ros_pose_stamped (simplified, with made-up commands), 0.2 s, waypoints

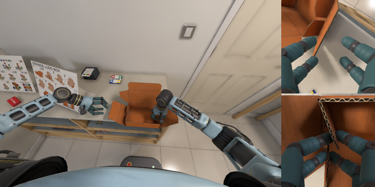R 411 -95 839, 0 0 -100, 0 100 0, 0, tips 18 3 124, 19 16 128, -19 6 125, -19 -8 126. L 405 259 923, 13 -70 -71, -43 61 -67, 36, tips 19 27 130, 19 -24 130, -19 -24 130, -19 27 130. Base. Head 4 52. Camera 126 6 1447, 62 4 -78, 7 -100 0
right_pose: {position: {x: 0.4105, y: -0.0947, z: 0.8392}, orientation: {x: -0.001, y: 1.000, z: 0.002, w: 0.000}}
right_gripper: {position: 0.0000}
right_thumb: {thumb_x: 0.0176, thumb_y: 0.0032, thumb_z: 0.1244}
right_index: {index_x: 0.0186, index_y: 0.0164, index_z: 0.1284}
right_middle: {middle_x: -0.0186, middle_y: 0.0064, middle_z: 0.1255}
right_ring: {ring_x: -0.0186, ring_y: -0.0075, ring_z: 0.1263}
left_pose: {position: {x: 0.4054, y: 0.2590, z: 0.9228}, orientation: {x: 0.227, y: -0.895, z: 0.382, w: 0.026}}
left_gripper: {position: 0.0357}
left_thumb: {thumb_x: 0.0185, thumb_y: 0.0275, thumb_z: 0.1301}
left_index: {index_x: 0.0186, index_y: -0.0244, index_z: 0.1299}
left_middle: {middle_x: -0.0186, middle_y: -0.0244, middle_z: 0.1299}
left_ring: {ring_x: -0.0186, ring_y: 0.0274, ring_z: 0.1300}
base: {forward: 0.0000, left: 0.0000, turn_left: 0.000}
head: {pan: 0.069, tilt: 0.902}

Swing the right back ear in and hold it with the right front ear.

right_pose: {position: {x: 0.4120, y: -0.0943, z: 0.8352}, orientation: {x: 0.001, y: 1.000, z: 0.000, w: 0.000}}
right_thumb: {thumb_x: 0.0180, thumb_y: 0.0190, thumb_z: 0.1125}
right_index: {index_x: 0.0186, index_y: -0.0016, index_z: 0.1215}
right_middle: {middle_x: -0.0186, middle_y: -0.0049, middle_z: 0.1188}
right_ring: {ring_x: -0.0186, ring_y: 0.0034, ring_z: 0.1208}
left_pose: {position: {x: 0.4112, y: 0.2688, z: 0.8886}, orientation: {x: 0.093, y: -0.882, z: 0.463, w: 0.010}}
left_gripper: {position: 0.0495}
left_thumb: {thumb_x: 0.0185, thumb_y: 0.0325, thumb_z: 0.1312}
left_index: {index_x: 0.0186, index_y: -0.0331, index_z: 0.1309}
left_middle: {middle_x: -0.0186, middle_y: -0.0330, middle_z: 0.1310}
left_ring: {ring_x: -0.0186, ring_y: 0.0333, ring_z: 0.1311}
base: {forward: 0.0001, left: 0.0000, turn_left: 0.000}
